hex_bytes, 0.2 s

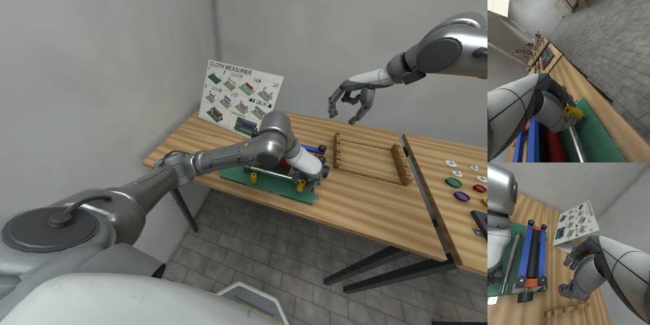R 302 282 452, 0 100 0, -64 0 77, 40, tips 14 23 134, 26 78 135, 7 79 135, -11 43 71. L 193 460 331, 11 98 18, -91 3 42, 13, tips 16 -36 134, 26 -65 135, 7 -65 135, -11 -47 60. Base. Camera 542, 0 73 68, 100 0 0

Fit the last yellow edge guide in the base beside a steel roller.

8008008008008008009D280080080080080080080080080080080080081380083D800800800FFF800800800800800800800800800800800800800800800
